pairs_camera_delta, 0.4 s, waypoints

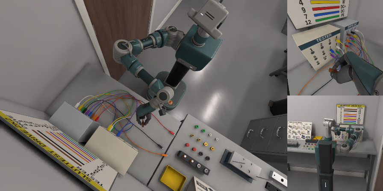R -4 155 826, -3 80 60, -100 -4 1, 0, tips 16 36 124, 16 57 125, 7 45 63, -10 43 56, -22 42 51. Base. Camera 1003, 6 -29 -95

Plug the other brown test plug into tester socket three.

position x=-81 y=+0 z=-28 rotation rx=-0.5 ry=+7.5 rz=+21.5 grip=+1 thumb thumb_x=+2 thumb_y=+13 thumb_z=-5 index index_x=+2 index_y=-13 index_z=-5 middle middle_x=+0 middle_y=+0 middle_z=-1 ring ring_x=+0 ring_y=+0 ring_z=+0 little little_x=+0 little_y=+0 little_z=+0 | base forward=+0 left=+0 turn_left=+0.0
